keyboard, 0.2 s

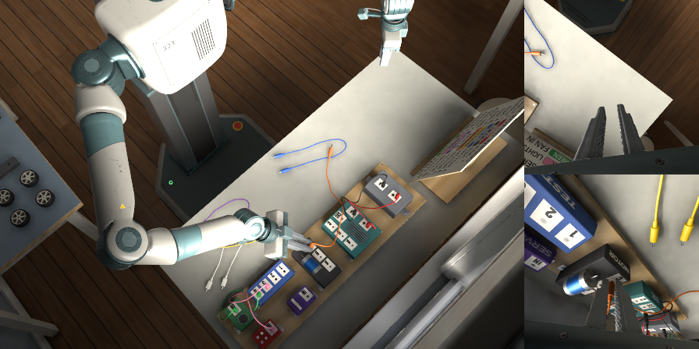R 21 1518 404, 61 79 -2, 4 0 100, 11. L 275 1376 956, 0 100 0, 4 0 100, 21. Base. Camera 1589, -7 92 39, 100 7 0

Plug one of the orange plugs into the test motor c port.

R> d2 r11 s1 l1 x11
